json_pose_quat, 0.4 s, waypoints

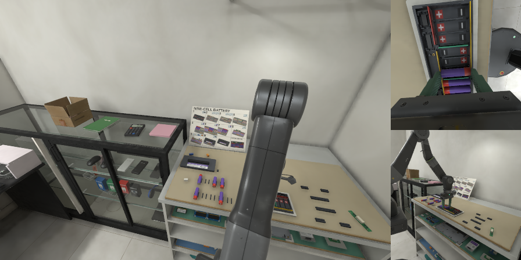R 488 -83 897, -1 0 -100, -99 -17 1, 64. Base. Camera -84 34 1552, 80 33 -50, 38 -93 0
{"arm": {"position": [0.488, -0.083, 0.897], "rotation": [0.001, 0.765, -0.644, -0.003], "gripper": 0.064}, "base": [0.000, 0.000, 0.000]}

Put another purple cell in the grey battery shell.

{"arm": {"position": [0.489, -0.084, 0.896], "gripper": 0.079}}
